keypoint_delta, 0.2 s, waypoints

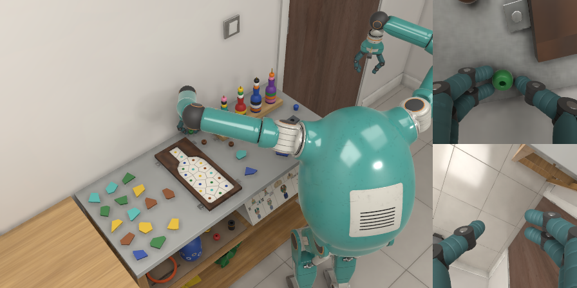R 599 1182 1580, -1 100 0, -94 -1 33, 45, tips 0 -32 145, 12 30 146, -12 31 146. L -180 1417 1477, -4 99 10, -93 0 -37, 24, tips 0 20 145, 12 -21 146, -12 -20 147. Base. Camera 1434, -3 71 70, 100 4 0

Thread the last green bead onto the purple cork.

R499500501497499500505500496t500500500i500500500m500500500 L500501500513499504487499494t500492500i500506500m500508500 B500500500
